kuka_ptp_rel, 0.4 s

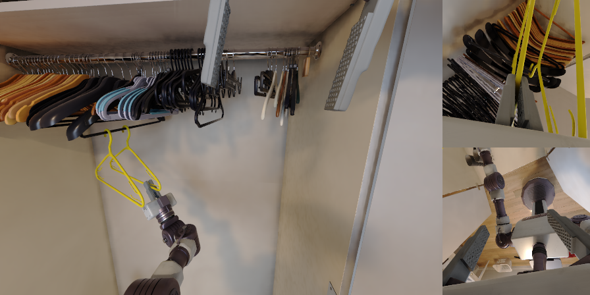R joints 166 12 -122 64 33 111 -90, 319 -17 1547, 0 20 -98, -10 -97 -20, 104. L joints 62 -5 9 27 55 57 -7, 744 369 1245, 34 59 73, -87 50 0, 6. Torso joints 765. Camera 149 10 1528, 97 11 -23, 11 -99 0

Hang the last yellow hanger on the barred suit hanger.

L: PTP_REL {A1 -0.04, A2 -0.03, A3 0.22, A4 -0.02, A5 -0.15, A6 0.30, A7 -0.12}
L: GRIP(29.7)
